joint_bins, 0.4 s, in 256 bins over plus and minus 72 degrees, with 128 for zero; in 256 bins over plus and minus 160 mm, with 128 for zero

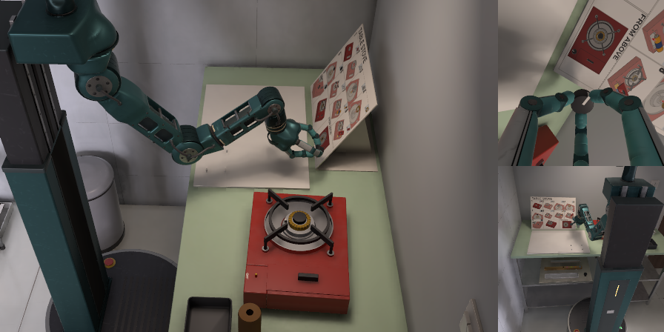R joints -16 29 92 1 -109 12, 639 147 94, 78 10 -62, 62 0 79, 26, tips 0 -20 151, 20 11 152, -19 11 151. Torso joints 632. Base. Camera 474 -1227 1370, -2 71 -70, 100 3 1

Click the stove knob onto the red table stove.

133 129 136 84 121 74 21 128 128 128 128 128 128 128 128 128 128 128 128 128
